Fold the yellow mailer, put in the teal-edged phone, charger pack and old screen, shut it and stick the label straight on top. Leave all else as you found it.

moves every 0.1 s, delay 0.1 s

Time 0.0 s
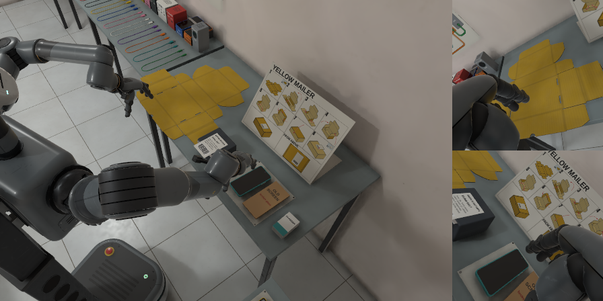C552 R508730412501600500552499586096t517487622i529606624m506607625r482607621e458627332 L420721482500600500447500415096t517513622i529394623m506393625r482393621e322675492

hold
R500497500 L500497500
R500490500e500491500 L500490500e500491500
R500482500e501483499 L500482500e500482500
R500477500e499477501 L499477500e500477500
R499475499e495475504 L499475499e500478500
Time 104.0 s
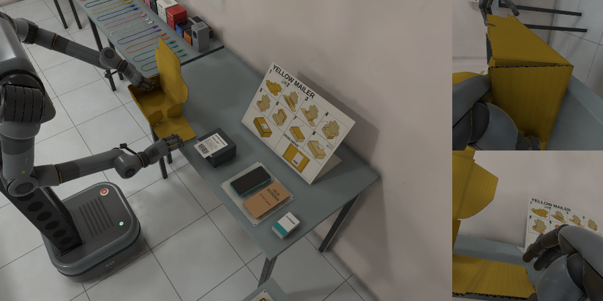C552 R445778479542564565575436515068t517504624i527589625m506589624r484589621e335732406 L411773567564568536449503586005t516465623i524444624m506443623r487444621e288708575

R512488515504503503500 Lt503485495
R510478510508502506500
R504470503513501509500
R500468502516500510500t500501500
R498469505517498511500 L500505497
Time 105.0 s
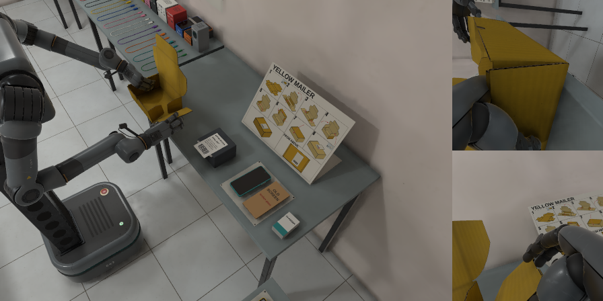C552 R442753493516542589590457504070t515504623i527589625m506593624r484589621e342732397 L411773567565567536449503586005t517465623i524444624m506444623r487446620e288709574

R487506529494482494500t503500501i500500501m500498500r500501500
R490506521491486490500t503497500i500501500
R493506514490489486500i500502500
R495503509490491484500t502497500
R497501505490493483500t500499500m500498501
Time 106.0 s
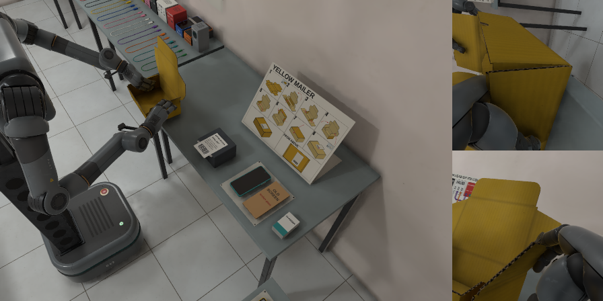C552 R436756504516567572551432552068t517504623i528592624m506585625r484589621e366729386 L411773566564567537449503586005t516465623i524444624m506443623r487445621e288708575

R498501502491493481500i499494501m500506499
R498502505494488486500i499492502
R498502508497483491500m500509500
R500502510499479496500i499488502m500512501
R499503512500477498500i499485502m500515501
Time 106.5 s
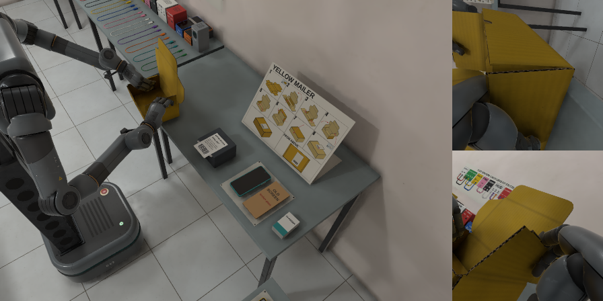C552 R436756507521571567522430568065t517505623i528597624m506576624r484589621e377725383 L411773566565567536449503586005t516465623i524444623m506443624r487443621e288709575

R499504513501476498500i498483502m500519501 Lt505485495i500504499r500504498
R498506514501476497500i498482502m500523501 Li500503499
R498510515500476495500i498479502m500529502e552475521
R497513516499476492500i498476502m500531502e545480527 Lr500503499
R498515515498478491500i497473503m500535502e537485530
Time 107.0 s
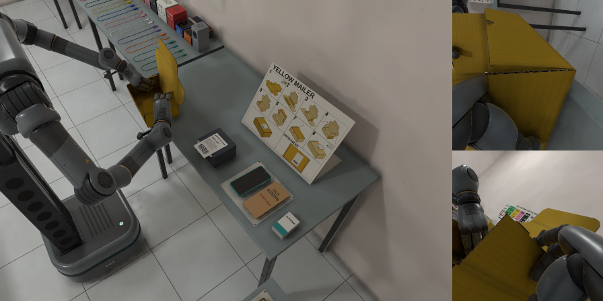C552 R436756513500569572489428569066t517505623i529605621m506568621r484586620e407711386 L410773567565567537449503586006t516466623i524445623m506443623r487444621e288709575

R499517514495479490500t500501500i496462503m500540501r500503501
R499518513490482489500i496457503m500541503
R499519512485485488500t500503500i499489503m500530505r500504501
R502517510484487487500t500507500i501506499m500501503r500504500 Lt506484495
R504505510485490487500t501514500i502520497m500471500r500500499
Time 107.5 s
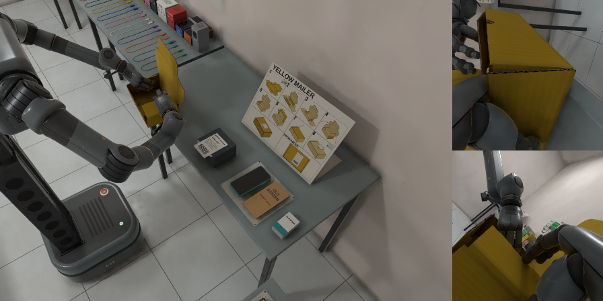C552 R435761520494580560454445570074t517505623i528590625m506601624r484587621e423701400 L410773567565567536449503586005t516466623i524445623m506443624r487444621e288709575

R502506506484495486500t501514500i501509499m500484500 L501504498
R501507504485499484500t500507500i500502500m500493500r500498500
R500508503486501484500m500489500r500498501 Li500503499
R501511501487502485500 L502504498
R503515498489502486500t500502500i500499501m500493500
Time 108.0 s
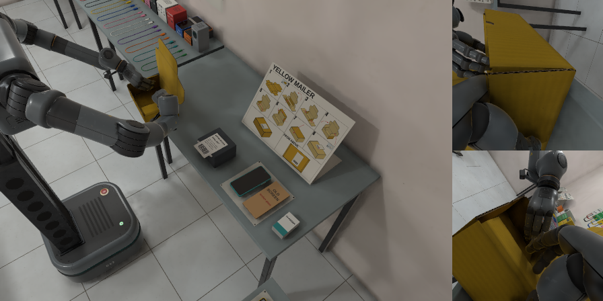C552 R435764522519592535440483578058t517518624i529606623m506579625r484586621e435682412 L410773567565567537449503586006t517466623i524445624m506443624r487443621e288709575

R504518497491502487500t500500499m500491499 L501504498
R502512499495501490500i500499500
R501508497498501492500t500499500
R502505496499501493500
R503504497500501494500m500497500 Lm500501500
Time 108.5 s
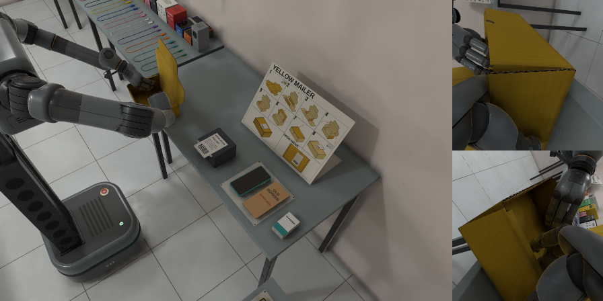C552 R437770520537589526441501581054t517518623i529605623m506573624r484586621e438674419 L411773567565567536449503586005t517466623i524445624m506443624r487443621e288709575

R503504497501501495500 Lr500504498
R503504497502501494500 L501504499
R504503497503500493500t500502500i500499501m500496500r500498500 Li500502499
R505502497504500494500t500503499i500498501m500495499
R504501498t500505499i500497501m500494499 Lt505485495r500503499
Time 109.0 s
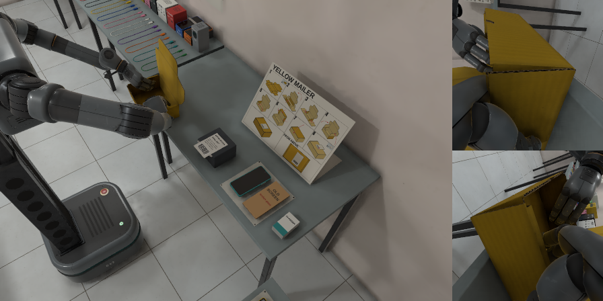C552 R438771519546583530442504581053t517519623i529605623m506573625r484585621e438675418 L411773567565567536449503586006t517465623i524444624m506443624r487443621e288708575

R502501499501500499500t500507499i500495502m500492499r500497500
Rt500506500i500495502m500492499r500496500 Li500503499
Rt500505500m500493499 Lt505485495
Rt500504500i500496501m500494499r500497500 Lr500504498
Ri500497501m500494499r500497500
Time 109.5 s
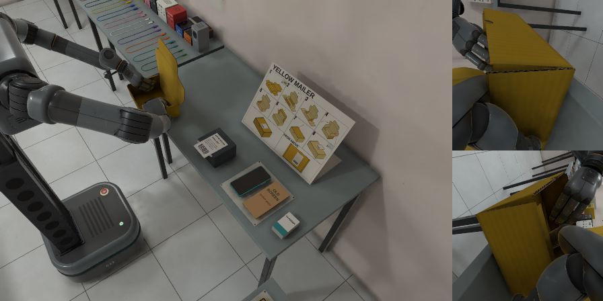C552 R439771518548582531442504581039t517527622i528599626m506567625r484580621e437677415 L411773567565567536449503586005t517465623i524444624m506443624r487443621e288708575

Rt500503500m500494499 Lm500502499
Rt500503499i500498500m500493498r500498500 Lr500503499
Ri500498500m500493498r500498500
Lt505484495
Rt500501500i500499500r500498499
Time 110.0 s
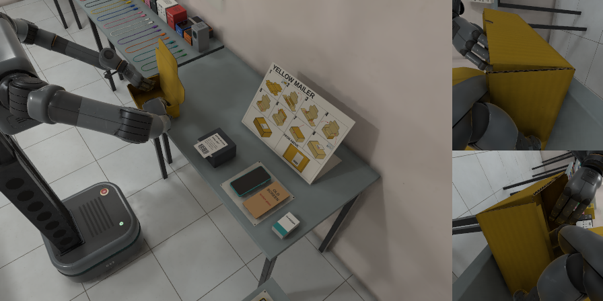C552 R439771518548582531442504581032t517532621i528594626m506566625r485577621e437677415 L411773567565567536449503586005t517465623i524444624m506443624r487443621e288708575

Rm500493498
Rr500499500
Rt500501500 Lt505485495
Ri500499500
Rr500499500
Rm500493498
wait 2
Rm500493498
hold
Rt500501500
Ri500500499
hold
Ri500499500m500492498r500499500
Rt500501500i500499500
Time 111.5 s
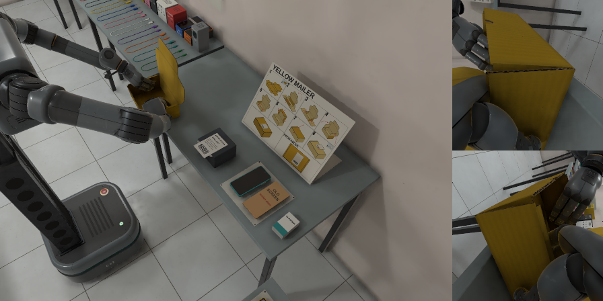C552 R439771518548582531442503581028t518534622i528592626m506564626r485574621e437677415 L411773567564567537449503586005t517465623i524444624m506443624r486443621e288708575

Rr500499500
Rr500499500
Rt500501500i500499500m500492498r500499500
Rm500491498r500499500
Rt500501500r500499500
R503500500t500501500i500499500m500491497r500499500
Rr500499500
hold
R503500500t500503499i500498500
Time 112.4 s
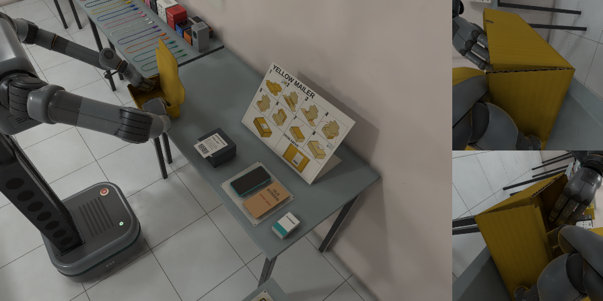C552 R439771518548582531441503581024t518536622i527590626m506563626r485572621e437677415 L411773567564567537448503586005t517465623i524444624m506443624r486443621e288708575

R505501502501500497500t501511496i500493500m500488495 L501504500
R509501504503500495500t502518492i499488500m500486494 L502504501500501500500
R510501505504499494500 L503503502
R510502506503499494500t502517493i500492499m500484494r500497500 L503503502500501500500
R509502507503499494500t502517494i500492498m500482494r501493500 L503503501
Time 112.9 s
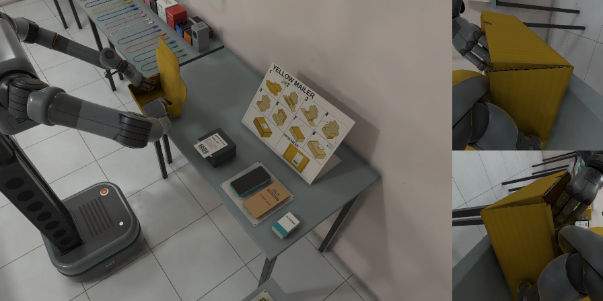C552 R442771520554577535441505580011t518542619i526578626m506561625r485571621e436680414 L412773567564567537448501586005t517465623i524443624m506443624r487443621e289708576

R508501507504499493500t502518494m500481494 L502503501500502500500
R508502506504499493500t502519493i500496499m500479493r500495500 L502502500m500502499
R509502506504499494500t503521491i500497499m500478491r500496500 L503502500500502500500
R507502504t503522491i500497499m500476490r500496500
R504501502501501498500 Lt503484494
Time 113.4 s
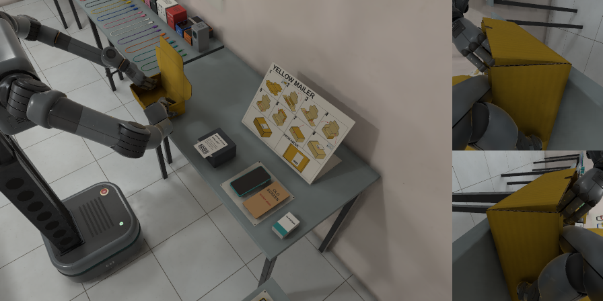C552 R446771522560568541439506579007t517542621i526570623m506561628r486563621e433688412 L413773569563568539448500585005t518465623i524443624m506444623r487445620e291706578

Li500503499
Ri500499500m500475488r500498500 L500503498500502499500
hold
Rt503523489r500495498
Li500504499
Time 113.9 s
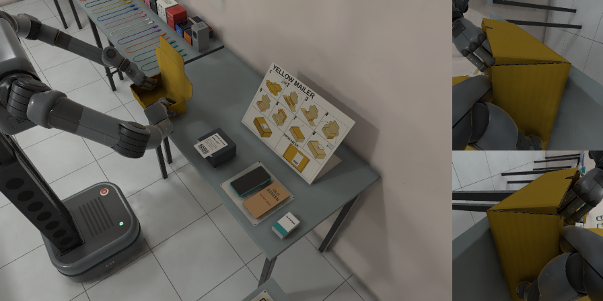C552 R446771523561568541439507579006t517542622i525568623m506561629r486560621e433688412 L413773569562568539448499585005t518465623i524443624m506443624r487445620e292705578

Lt502484494
Rt503521490i500501500m500476489r500497499
R503503502500500499500t503519491i500502500m500477489 L500504499
R504506503499500499500t503518493i500503501m500477490r500498499 L499505500
R504509504499500499500t503517493i500503501 L498506501500501498500
R505512504499500498500t503516493m500478490r500499500 L498507502t502485495
R505512502t502517493m500481492r500498500 L498507502500501499500
Ri500501500
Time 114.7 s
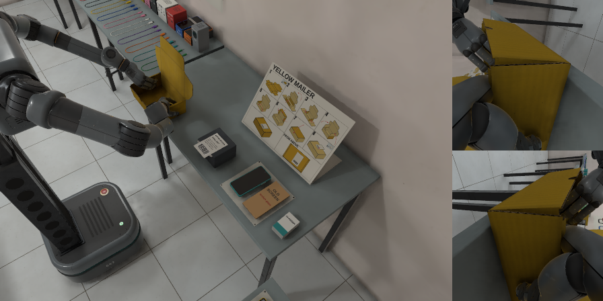C552 R446772524562567541438509578009t517540623i526571624m506559629r486559621e434688414 L412773569562568539447499585005t518465623i524443624m506443624r487444620e292705578

R505511501499500500500
L498507502
R505511502t503517493i500501500r500500499 Lt502487495
hold
R504511502498501498500r500499500 Lt501488496i499507497m500502499r500501500
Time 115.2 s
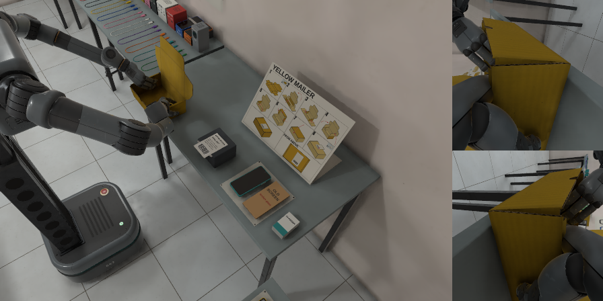C552 R446772524561567541438509578009t516540622i526573624m506559629r486559620e434688415 L412773569561568540446499584005t517464623i524442624m506443624r487444620e292704578

R504511501496501497500r500499500 L499507501
R504511501495500497500
R505510500495501497500 L499506501t502486496m500503499
R505510500495501497500
R505510500495501497500
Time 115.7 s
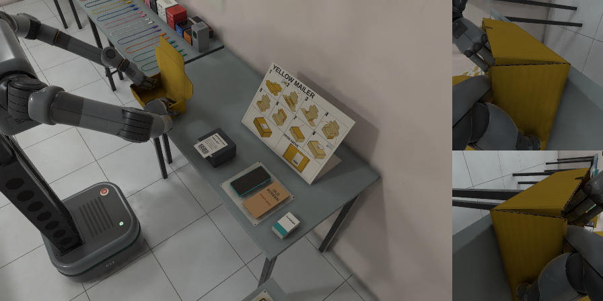C552 R446772524564567538438516577009t516540622i526573624m506559629r486558620e437680421 L412773569561568540446499584005t517464623i524443624m506443624r487443621e292704578

R506510500496501498500
R506510499497501499500
Lt502488496i499507498r500502499
Lm500502499
Lt501489496i499506498
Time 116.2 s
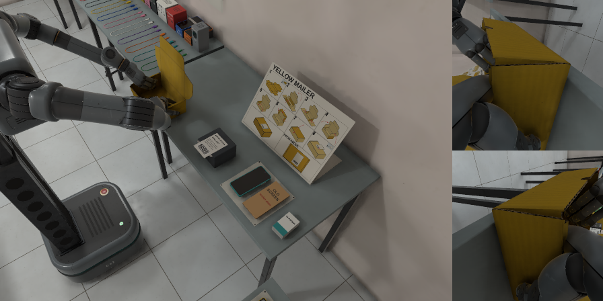C552 R446772524566566535439521576009t517540622i526573624m506559629r486558620e438676426 L412773569561568540446499584005t517464623i524442624m506442624r487443621e292704578

Rt502513495m500489496
R505508500502501503500t501505498m500494498 Lt501490496r500501500
R504507501505501505500t500499500m500501500
R503505502507501506500t500499500i500502500r500502500 Lt502489496
R501503502508501506500t500501500i500501500r500501500 Lt502487496r500502499
R500501502508500505500t500501500i500502500r500502500 L499506501t502486495i499507498m500502499
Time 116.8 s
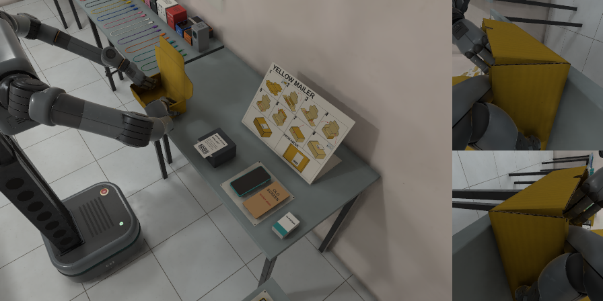C552 R446773525562568540438510578014t516536623i526574624m506560629r486559620e436684418 L412773569561569540446499584005t517464623i524443624m506443624r487444621e292704579

R501500502508499504500t500499499i500504500m500503499r500504500
R502500501506499503500t501490499i501508500m500510498r499509500
Rt501488500i501506501m500514499r499508501
Ri500502500m500507497
Rt500496500i500498500m500501497
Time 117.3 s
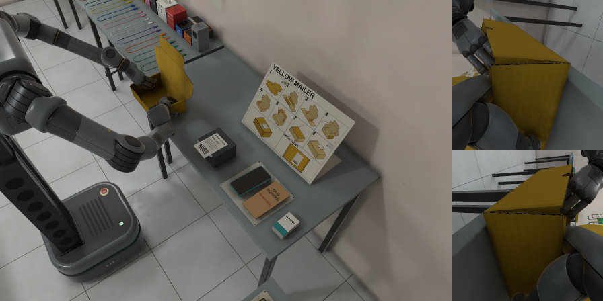C552 R446772525558568545439500579034t517526623i527581625m506571627r486568621e427699408 L412773569561569540446499584005t517464623i524443624m506443624r487444620e292704579

Rt500503500m500492498r500498500
Rt500505500i500495500m500494499r500495500
Rt500503500m500495500
Rt500503500i500496500m500495500r500495500
Ri500496500r500495500
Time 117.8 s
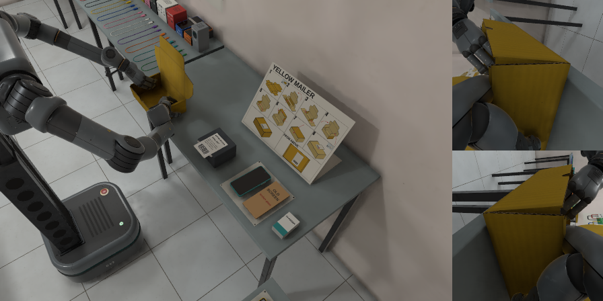C552 R446772525558568545439500579026t517528623i526576624m506564624r486564621e427700408 L412773569561569540446499584005t517464623i524443624m506443624r487444620e292704579

Rt500502500i500496500m500495500r500495500
Rt500503500i500496500m500495500r500495500
Ri500496500m500495500r500495500
Rt500503500i500496500m500500499r500499500
Rt500503500i500496500m500501499
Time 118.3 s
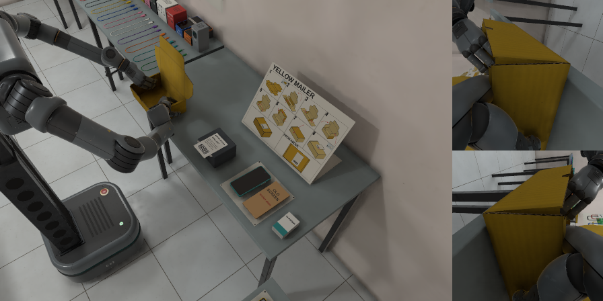C552 R446772525558567545439500579016t517532623i526569624m506559625r486558622e427700408 L412773569561569540446499584005t517464623i524443624m506443624r487444620e292704579

Rt500503500i500496500
Rt499504500i500496500
Ri500496500
Rt500504500i500496500
Rt500499500i500496500
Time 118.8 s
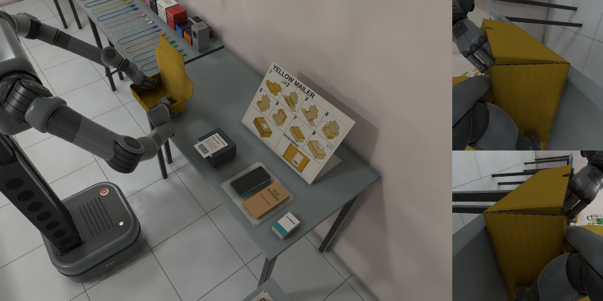C552 R446772525558567545439500579010t517535624i525564624m506560624r486559621e427700408 L412773569561569540446499584005t517464623i524443624m506443624r487444620e292704579

Ri500496500
Ri500496500
Ri500495500 Lt503487496i500506498m500501500r500501500
Rt501504499i500499499r500498499
Rt501506499i500499499m500499500
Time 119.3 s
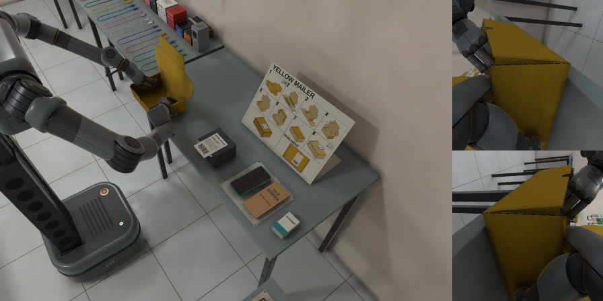C552 R446772525558567545439500579009t517534624i525559625m506560624r486559621e427700408 L412773569561569540446499584005t517464623i524443624m506443624r487444621e292704579

Ri500499499
Ri500497499m500499500
Rm500498499
Li500505498
Lt502488496
Rm500499500
Lt502487496
Rt500505499 Lt502488497
Rt500505498 Lt502490497i500504499
L500506501t502492498i500503499m500499500
R506502505501499500500 L506505505499502498500t502494498i500502499
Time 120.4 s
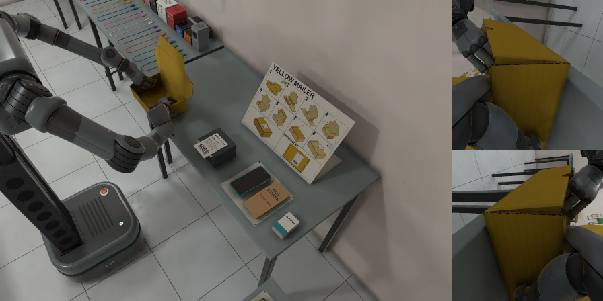C552 R446772525558568545439500579006t517536623i525559624m506559624r486558621e427700408 L412773569561569540446499584006t517465623i524443624m506443624r487444621e292704578

R512502510502498501500t501506498i500497499m500498499e484526501 L512504511499502497500t502495498
R515503513503498501500t501507498i500496499e481530504 L516503514499501496500t501495499i500502500
R514503511503498501500t501509498m500498499 L516503513498501497500t501493498m500501500
R509503507 L511503509t501491498i500503500
R504503503 L505503504500501498500t501492498i500502499
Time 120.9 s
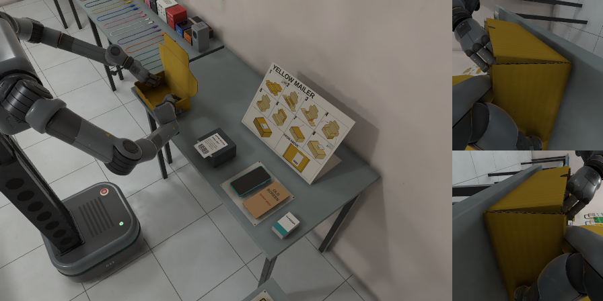C552 R452772530557568547438497578006t517536623i525558624m506558624r486558621e423707411 L417773574562568538446503584007t518465623i524443625m506442624r487444621e295708576

Lt501494498
Rt501508498i500499500m500499500 Lt500495499i500501500
Rt500506498 Lt500496499
Ri500499500 Li500501500m500499500 B508500500
Rt500505499i500499500m500500499 Lt500496499i500500499 B521500500
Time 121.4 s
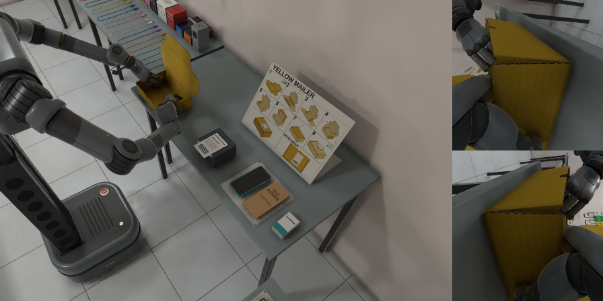C552 R452772530557568547438497579006t517536624i525558624m506559624r486558621e423708411 L418772575563568538446503584007t518466624i524443625m506442624r487443621e296709576

Rt500504499i500499500 Lt499497499r500501500 B536500500
L505504504t499498499 B547500500
Rt500504499m500500501r500499500 Lt500495499i500502500m500501500 B554500501
Lt500493498i500503500r500502499 B554500501
Lt500491497i500504499m500502499 B548500501
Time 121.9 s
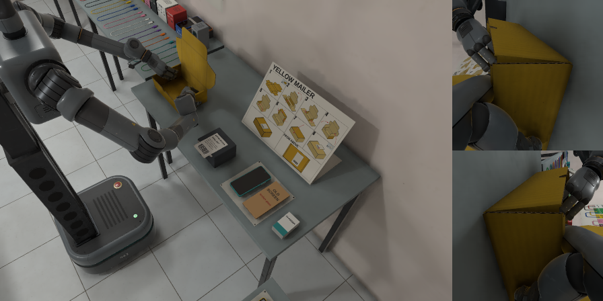C552 R472772543556567548438497578007t516535624i525559625m506559624r486558621e439708422 L438772588563568538446503584008t518466624i524442625m506442624r487443621e312709587

Rt501504499i500500499 Lt500493498i500503499 B538500500
Rt501503499 Lt500494498i500501499m500501500 B524500500
Lt500495499
hold
Rt501507498i500498500m500499499 Lt501494499
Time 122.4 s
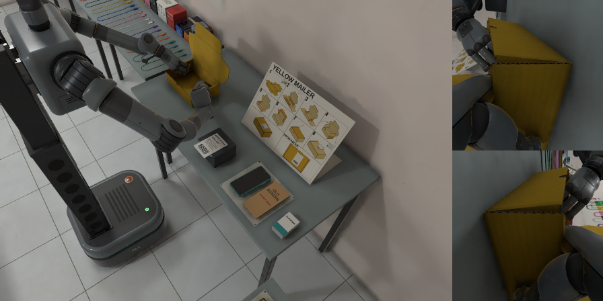C552 R484772552556568548438497578008t516535624i525559624m506559625r486558621e454708433 L450772596562568538446503584007t517465623i524442624m506442624r487443621e326709597

Rt501508498i500497500m500498499r500498499
Lt500495499
Rt501507498 Li500501500m500500499
Ri500499500 Lt500496499
Rt501505499m500499500 Lt500497499m500499500
Ri500500499m500500499r500499500 Li500501500
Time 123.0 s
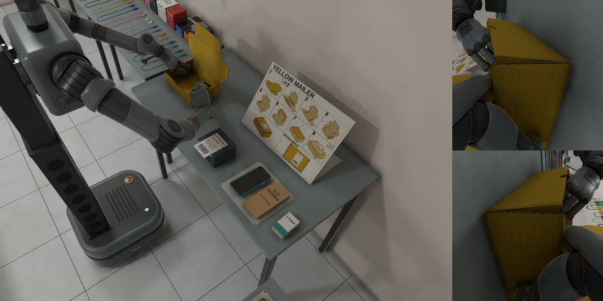C552 R484772552556568547438497578007t517535624i525558625m506559625r486558621e454708433 L449773596562568538446503584007t517465624i524442625m506441624r487443621e326709597

Rt501504499m500501500 Lm500500501
R501501500500500500500t500503499i500501500m500501500 L501501500500500500500t500498499r500501500
Rt500501500i500500501m500500501r500499500 Lt500499500i500501500m500500499r500501500
R500501501t500499500r500500499 Lt500501500i500499500m500499499r500499500
Rt500498500i500501500m500501500r500501499 Lt500502500m500498499r500498500
Rt500497500i500502500m500502500r500502500 Lt500502500i500498500m500497500r500498500
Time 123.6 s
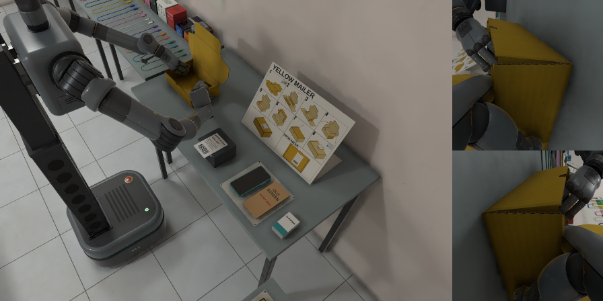C552 R484772552556568547438497579009t517535624i525559625m506560625r486559621e455707433 L449772596562569538445503584009t517467624i525441625m506441624r486442621e327708597

Rt500497500i500503500m500503500r500503500 Lt500503500i500497500m500497501r500497500
Rt500493500i501506500m500506500r499507500 Lt500506500i501493500m500493501r499492500
Rt500492500i501508500m500508500r499509500 Lt500507500i501492500m500493501r499492499
Lr499493500
Ri500503500
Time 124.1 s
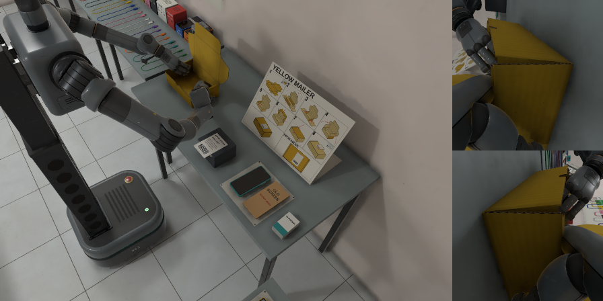C552 R484772552556568547438497579025t516526624i525567625m506567625r486567621e454707433 L450772596562569538445503584024t517474624i525433625m506433625r486434621e327709597

Lr500498500
Li500499500
R497496498t500497500i500502500m500502500r500502500 L498495499t500503500i500497500m500497500r500497500
R491479493500499502500t500496500i500504500m500504500r500504500 L491478494499500500500t500504500i500496500m500496500r500496500
R485465489503499502500t500498500i500502500m500502500r500502500 L485465489498499497500t500503500i500498500m500497500r500498500
R481466487510500498500t500494500i501506500m500506500r499506500 L481467487499498490500t500506500i501494500m500494500r499494500
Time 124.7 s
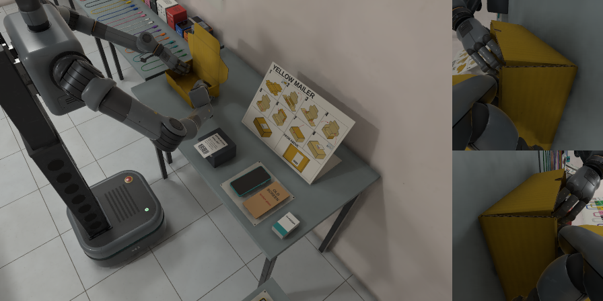C552 R482769550555569547438496578032t516523624i526571625m506571625r485571621e456703430 L448769595562569537445504584032t517477624i526429625m506429625r485429621e325705600

R479474486516501495500t501500500i500500499m500499500r500499500 L480475487500498483500t499500500i500500499m500500499r500501500
R481476485519504495500t500495500i500504500m500504500r500504500 L479477489499496480500t500505500i500496500m500496500r500496500
R485477484520507496500t500500499i500499500m500500499r500500499 L478478492498493480500t500501500i500499500m500500499r500499500
R493482484516512503500t500494500i501506501m500506500r499506500 L482484498492488486500t500506500i501494500m500494500r499493500
R499490488511518514500t500499500i500501500m500501500r500501500 L488491504484483494500t500501500i500499500m500499500r500499500
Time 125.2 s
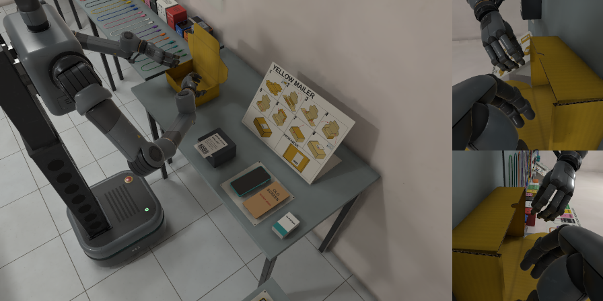C552 R473753543561550561441478578040t517518624i526575625m506575625r485575621e434719413 L437753589577550540444522580041t517482624i526425625m506425624r485425621e303718581

R501494493508520520500t500494500i501506500m500505500r500505500 L493494505479480499500t500505500i500495500m500495500r500495500
R502495495507519521500t500499500i500500499m500500499r500500499 L495495505477480500500t500501500i500499500m500499500r500500499
R501494493507519522500t500495500i500505500m500505500r500505500 L493494504477481500500t500505500i500496500m500495500r500496500
R500494492507519522500t500499500i500501500m500501500r500501500 L492493503478481500500t500501500i500499500m500499500r500499500
R499494493507519521500t500496500i500504500m500504500r500504500 L492494503478480500500t500504500i500496500m500496500r500496500
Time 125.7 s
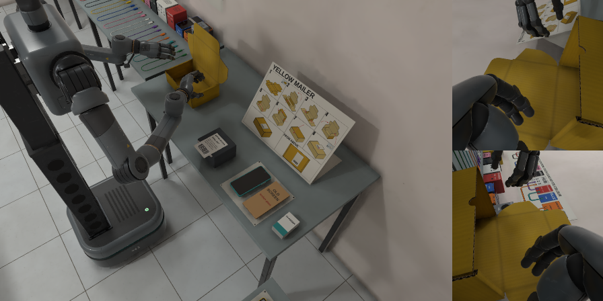C552 R473749537561563548483451586049t517514624i526579625m506579624r484579621e426721409 L432749591564563543424549542050t517486624i527420625m506420624r484420621e296720573

R501494493507519521500t500499500i500501500m500501500r500501500 L493494504478481500500t500501500i500499500m500499500r500499500
R502494493506519521500t500497500i500503500m500503500r500503500 L494494504478481500500t500503500i500497500m500497500r500497500
R502494493506519521500t500499500i500501500m500501500r500501500 L493494505478481501500t500501500i500499500m500499500r500499500
R501495493507519521500t500497500i500502500m500503500r500503500 L493494505478481501500t500503500i500498500m500498500r500497500
R501495492507519521500i500502500m500502500 L493494505478481500500t501500500i500501500m500500501r500500501
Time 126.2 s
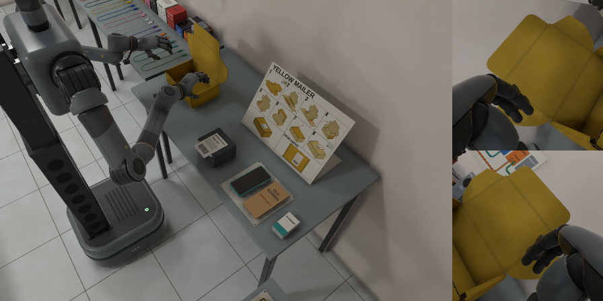C552 R473746532543582537541445573057t516510624i527583625m506583624r484583621e421724409 L427746593548582530418555483057t516490624i527417625m506416624r484416621e294719572

R500495488505521516500 L495495513481485504500i500501500m500501500r500501500
R496497481502523511500e476513507 L498497523485490510500t500499500m500501500r500501500
R495498477500524508500e474513508 L500499530488493514500t500498500i500501500r500502500
R495499476500525508500t500499500i500501500m500501500r500501500e473513511 L500499531488494515500t499500500m500501500r500501500
R501499472500525508500 L500498531488494515500t500499500r500503500
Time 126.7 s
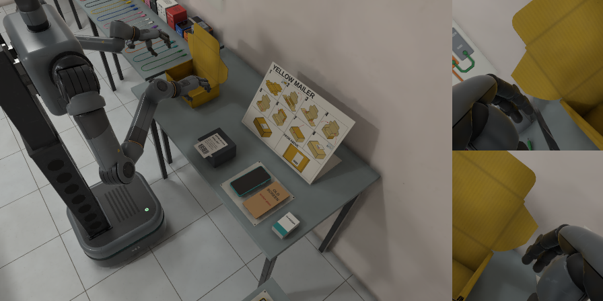C552 R471745523535589529576455547060t516508624i527585625m506585624r484585621e412729412 L425745601533594513420535452056t517490624i527417625m506417625r484417621e299715582

R509499468500525507500i500501500m500501500 L500498530488493515500t500495500i500503500m500502500
R520501461500524507500t500497500i500503500m500503500r500503500 L500498521491495510500t500500499i500501500m500501500r500501500
R531502455500523507500t500499500i500501500m500501500r500501500e493503504 L500499508496498504500t500499500i500501500r500501500
R536502452500523507500t500495500i500504500m500504500r500504500e500502504 Lt500495500i500504500m500503500
R537502451500523507500t500499500i500501500m500501500r500501500e503502507 Lt500499500i500501500m500501500
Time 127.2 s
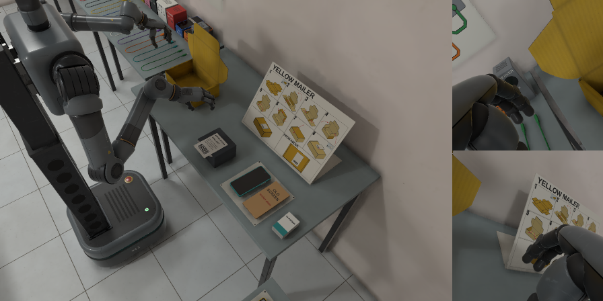C552 R479746503530594515595469506065t516506624i527587625m506587624r484588621e402733416 L424745613512599498420508441053t517488623i527419625m506418625r484419621e307707593

R538502451500523507500t501494500i501505500m500506500r500505500e507502509 Lm500501500
R538502451499523507500t501499500i500502500m500502500r500501500e511503511
R539501451499523507500t500494500i501506500m500506500r499506500e516502513
R538502451499523507500t500498500i500502500m500501500r500502500e520501513
R538502450500523507500t500494500i501506500m500506500r499506500e524499513
